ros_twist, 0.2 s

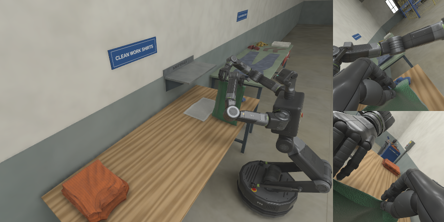R 556 -15 376, 0 41 -91, 2 91 41, 0, tips 15 36 125, 22 51 126, 4 50 125, -12 47 122, -28 49 109. L 407 -26 364, -1 -42 -91, 2 91 -42, 0, tips 14 -37 126, 22 -53 127, 3 -51 126, -13 -47 121, -28 -48 109. Base. Camera 27 1510 1045, 52 -67 -53, -81 -59 -5

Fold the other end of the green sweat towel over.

right_twist: {linear: {x: -0.002, y: -0.089, z: -0.068}, angular: {x: -0.13, y: 0.02, z: 0.00}}
right_gripper: {position: 0.000}
right_thumb: {thumb_x: 0.000, thumb_y: 0.000, thumb_z: 0.000}
right_index: {index_x: 0.000, index_y: 0.000, index_z: 0.000}
right_middle: {middle_x: 0.000, middle_y: 0.000, middle_z: 0.000}
right_ring: {ring_x: 0.000, ring_y: 0.000, ring_z: 0.000}
right_little: {little_x: 0.000, little_y: 0.000, little_z: 0.000}
left_twist: {linear: {x: -0.003, y: -0.094, z: -0.072}, angular: {x: 0.07, y: 0.00, z: 0.00}}
left_gripper: {position: 0.000}
left_thumb: {thumb_x: 0.000, thumb_y: 0.000, thumb_z: 0.000}
left_index: {index_x: 0.000, index_y: 0.000, index_z: 0.000}
left_middle: {middle_x: 0.000, middle_y: 0.000, middle_z: 0.000}
left_ring: {ring_x: 0.000, ring_y: 0.000, ring_z: 0.000}
left_little: {little_x: 0.000, little_y: 0.000, little_z: 0.000}
cmd_vel: {linear: {x: 0.000, y: 0.000}, angular: {z: 0.00}}
